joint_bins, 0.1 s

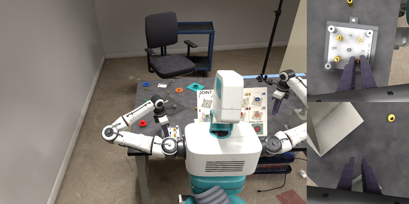R joints 122 72 -94 95 103 -115 -18, 400 -431 103, 0 0 -100, 69 -72 0, 18. L joints 114 79 -83 137 119 -97 -12, 282 254 51, 5 -17 -98, -96 -27 0, 12. Torso joints 209. Base. Camera -707 252 990, 82 6 -57, 3 -100 -6

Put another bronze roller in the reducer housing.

128 128 128 128 128 128 128 35 128 128 128 128 128 128 128 55 128 128 128 128
